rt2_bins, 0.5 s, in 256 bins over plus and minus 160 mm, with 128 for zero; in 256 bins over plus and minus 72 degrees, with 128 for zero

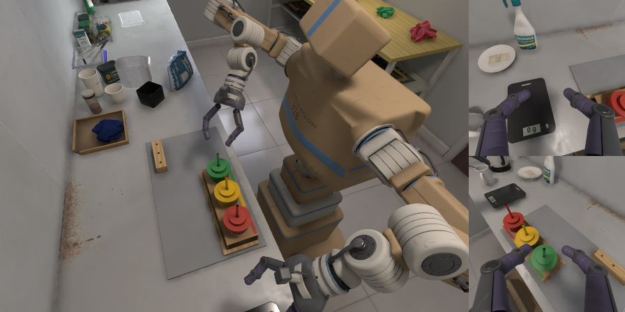R 402 3 1068, 50 53 -68, 73 -68 0, 50, tips 0 -34 146, 0 33 147. L 464 431 1067, 70 -15 -70, -21 -98 0, 55, tips 0 36 146, 0 -35 146. Base. Camera 531 510 1614, -21 -60 -77, -94 33 0

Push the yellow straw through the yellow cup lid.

0 134 115 127 128 129 127 153 128 128 128 128 128 128 128 128 128 128 128 128 144 128 128 128 128 128 128 128 128 128
